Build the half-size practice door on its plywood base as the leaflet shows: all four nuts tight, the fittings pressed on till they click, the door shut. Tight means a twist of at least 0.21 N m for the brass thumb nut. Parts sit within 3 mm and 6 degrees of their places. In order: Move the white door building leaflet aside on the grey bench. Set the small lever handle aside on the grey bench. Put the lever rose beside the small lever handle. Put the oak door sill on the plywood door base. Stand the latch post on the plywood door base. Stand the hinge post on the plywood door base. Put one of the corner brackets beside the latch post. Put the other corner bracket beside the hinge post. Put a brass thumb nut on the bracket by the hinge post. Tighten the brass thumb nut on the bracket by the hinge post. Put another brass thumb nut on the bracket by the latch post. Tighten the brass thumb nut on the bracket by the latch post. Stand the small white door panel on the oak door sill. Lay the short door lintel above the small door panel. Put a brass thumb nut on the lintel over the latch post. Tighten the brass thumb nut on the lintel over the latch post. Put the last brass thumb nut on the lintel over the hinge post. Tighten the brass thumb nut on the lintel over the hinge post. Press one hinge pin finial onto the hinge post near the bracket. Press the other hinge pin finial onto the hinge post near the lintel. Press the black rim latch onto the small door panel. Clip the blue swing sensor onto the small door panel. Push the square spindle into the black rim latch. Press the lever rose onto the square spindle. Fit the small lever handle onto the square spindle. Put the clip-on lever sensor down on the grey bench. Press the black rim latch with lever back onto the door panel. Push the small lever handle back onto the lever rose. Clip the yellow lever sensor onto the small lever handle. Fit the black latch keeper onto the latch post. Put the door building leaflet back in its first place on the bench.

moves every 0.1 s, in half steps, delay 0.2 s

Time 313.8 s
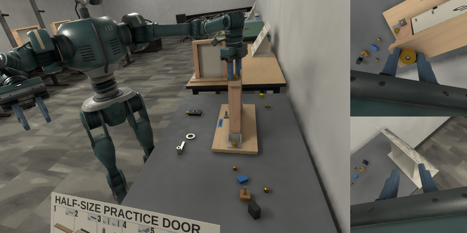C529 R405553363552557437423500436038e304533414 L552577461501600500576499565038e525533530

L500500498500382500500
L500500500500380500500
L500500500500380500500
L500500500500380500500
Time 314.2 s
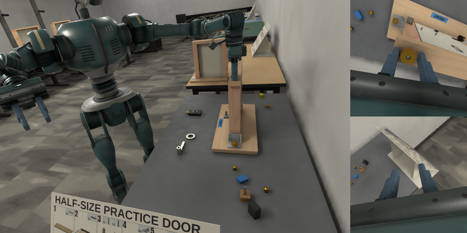C529 R405553363552557437423500436038e304533414 L552577461501600501507499600037e525533530

L500500500502380500500e500498494
L500500500502382500500
L500500500500382500500
L500500500500380500500
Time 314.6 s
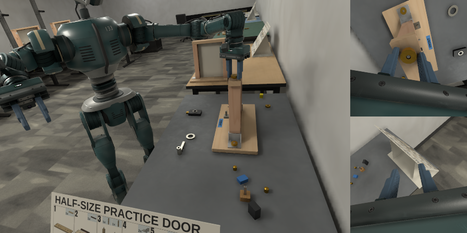C529 R405553363552557437423500436038e304533414 L552577461500600502427499568037e525534529

L500500500500380500500
L500500500500380500500e500500500
L500500500500380500500
L502500500500380500500
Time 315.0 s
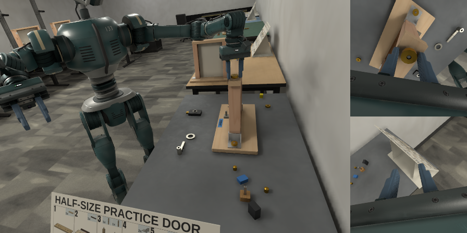C529 R405553363552557437423500436038e304533414 L552577461500600501401500486037e525535528

L500500500502382500500
L500500500502382500500
L500500500500380500500e500502504
L500500500500380500500
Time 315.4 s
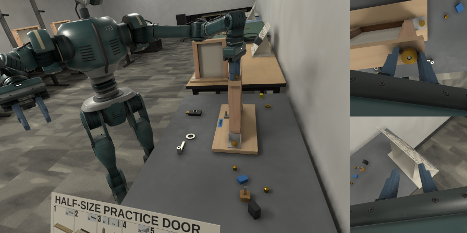C529 R405553363552557437423500436038e304533414 L552576461499600501448501414037e525536528

L500498502500380500500
L500500500500384500500
L500500500500406500500
L500500500500436500485
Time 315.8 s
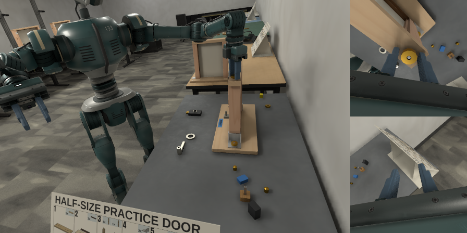C529 R405553363552557437423500436038e304533414 L552576461499600500534500406037e524537528

L500500500500488500500
L500500500500538500500e502490500
L500502500500580500500
L500502500500608500500
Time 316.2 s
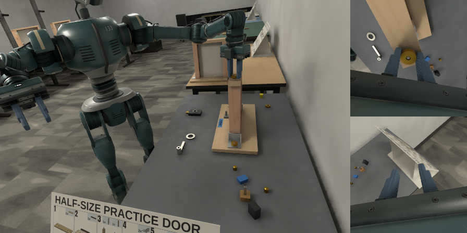C529 R405553363552557437423500436038e304533414 L552576461499600500560500420029e524538529

L498502500500618500500
L500502500500620500490
L500502500500620500500
L500502500500620500500e502488500
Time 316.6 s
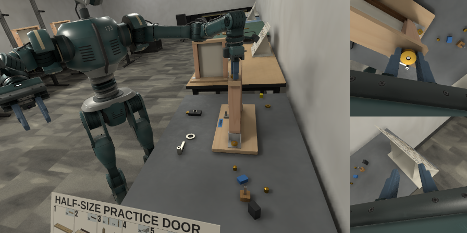C529 R405553363552557437423500436038e304533414 L552576461499600501487500401029e524536528

L500502500500620500500
L500502502500620502500
L500502502500620502500
L500502502500618500500
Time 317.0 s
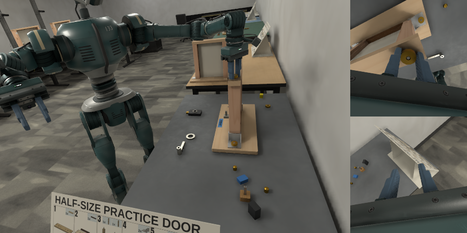C529 R405553363552557437423500436038e304533414 L552576461500600501414500448029e525535528

L500502502500618500500
L500502502500620502500
L500502502500620502500e502490502
L500502502500620500500
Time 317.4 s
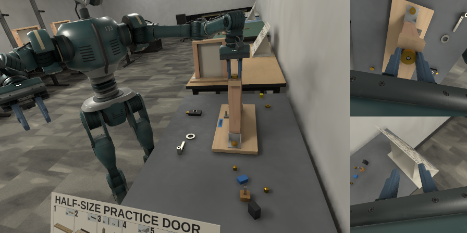C529 R405553363552557437423500436038e304533414 L552576461501600501406500534029e525535529

L500502502500620500500
L502502502500620500500
L502502500502620500500
L500502500502620500500
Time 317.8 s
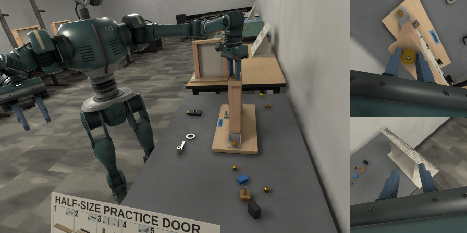C529 R405553363552557437423500436038e304533414 L552576461501600501467500594029e525533530

L500502500500620500500e502492500
L502502502500616500500
L502502500500594500500
L500500500500568500500
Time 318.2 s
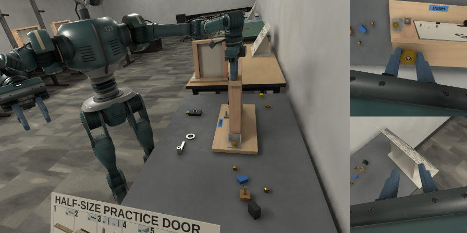C529 R405553363552557437423500436038e304533414 L552576461501600500553499585029e525533530

L500500500500538500500
hold
hold
hold
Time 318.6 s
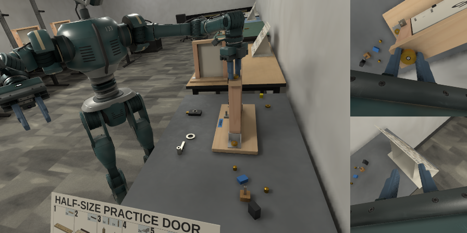C529 R405553363552557437423500436038e304533414 L552577461501600500583500556029e525532530

L500500500500478500514
L500500500502452500508
L500498500502426500500
L500500498500408500500e500496498
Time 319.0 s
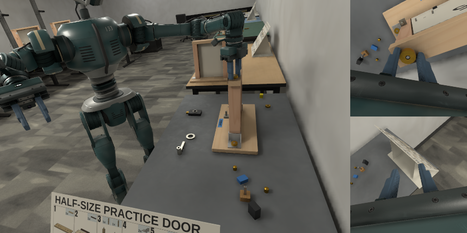C529 R405553363552557437423500436038e304533414 L552577461501600500576499564038e525533530

L500500498500400500500
L500500500500396500500
L500500500500396500500
L500500500500396500500
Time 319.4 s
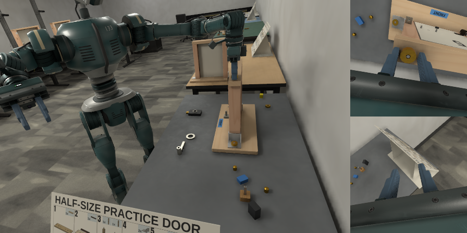C529 R405553363552557437423500436038e304533414 L552576461501600501519499598037e525532530

L500500500500396500500
L500500500502396500500e500496496
L500500500502396500500
L500500500500396500500
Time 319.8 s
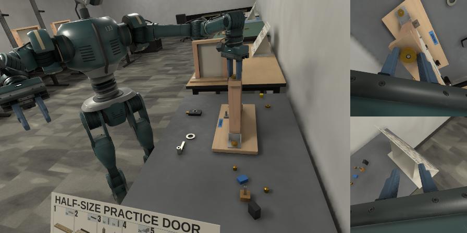C529 R405553363552557437423500436038e304533414 L552576461501600501444499583037e525534529

L500500500500398500500
L500500500500400500500
L500500500500418500500
L500500500500440500487
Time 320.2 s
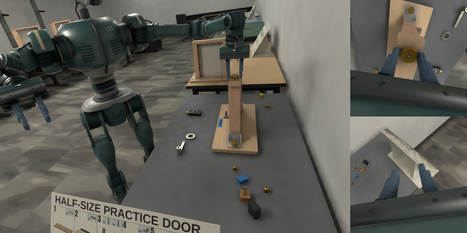C529 R405553363552557437423500436038e304533414 L552576461500600501402500521037e525534529

L500500500500468500500
L500500500
hold
L500500500500504500500
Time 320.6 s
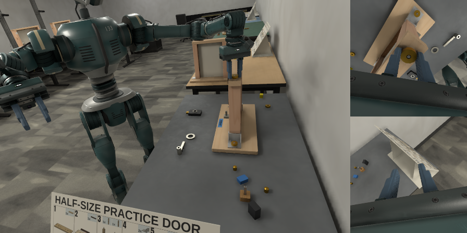C529 R405553363552557437423500436038e304533414 L552576461500600501401500484029e525535528

L500500500500522500493
L500500500500546500504
L500500500500572500500e502492498
L500500500500594500500
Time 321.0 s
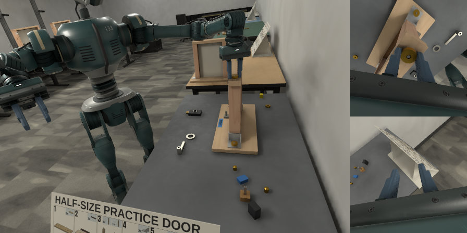C529 R405553363552557437423500436038e304533414 L552576461500600501400500496029e525535528

L500500500500604500500
L500500500500606500500
L500500500500604500500
L500500500500604500500e500492506
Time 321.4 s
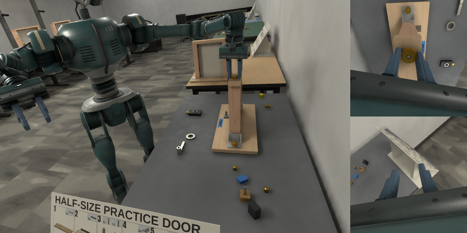C529 R405553363552557437423500436038e304533414 L552576461500600502420499560029e525534529

L500500502500606500500
L500500502500608500500
L500500502500608500500
L498500502500602500500
